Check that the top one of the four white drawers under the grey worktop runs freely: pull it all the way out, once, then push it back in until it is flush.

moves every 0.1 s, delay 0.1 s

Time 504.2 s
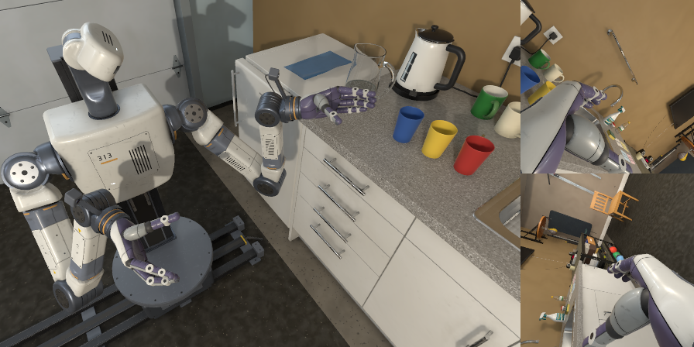C546 R457636334599485500505530405096t515488623i521606624m504606625r487607622l472604602e377712346 L556605407561483422424516437096t515512623i521394624m504394625r487393622l472396602e510700440

hold
B500500503
B500499510
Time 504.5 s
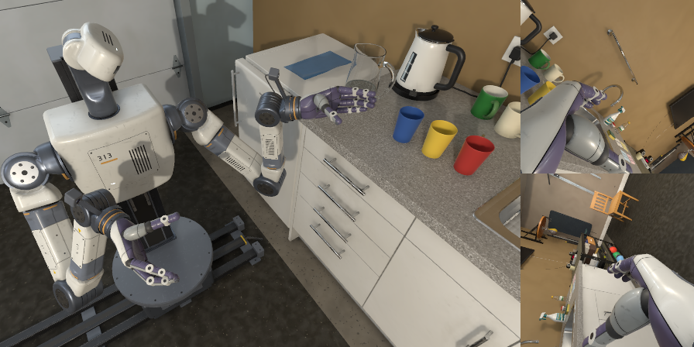C546 R457636335599485500505530405096t515488623i521606624m504606625r487607622l472604602e377712346 L556605407561483422424516437096t515512623i521394624m504394625r487393622l472396602e510700440

B500499520
B500498530
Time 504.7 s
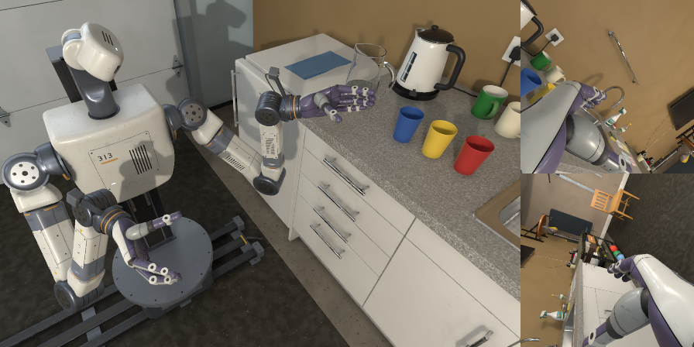C546 R459636336599485502506530405096t515488623i521606624m504606625r487607622l472604602e378712346 L556605410562483423425516436096t515512623i521394624m504394625r487393622l472396602e510700441

B500498540
B500497550
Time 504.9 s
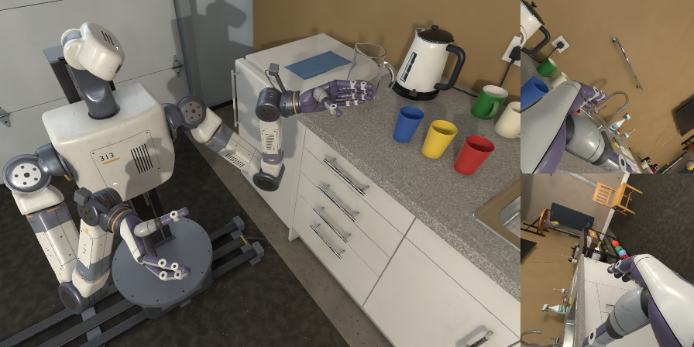C546 R464636339599485506511530405096t515488623i521606624m504606625r487607622l472604602e381712346 L557605417565483426428516432096t515512623i521394624m504394625r487393622l472396602e509700445

B500496559
B499495566
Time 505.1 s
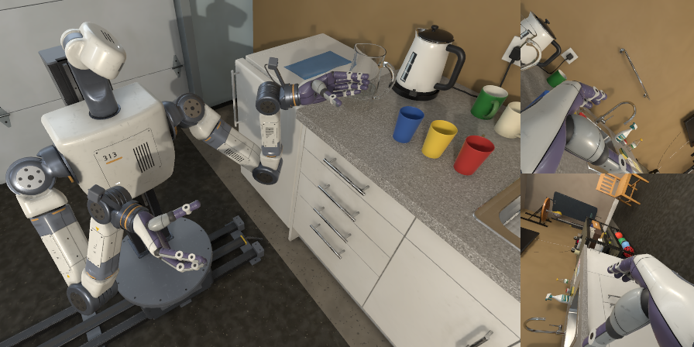C546 R470636344598485514518530406096t515488623i521606624m504606625r487607622l472604602e387712345 L558605430571483431433516427096t515512623i521394624m504394625r487393622l472396602e508700453

B499495572
B499495576
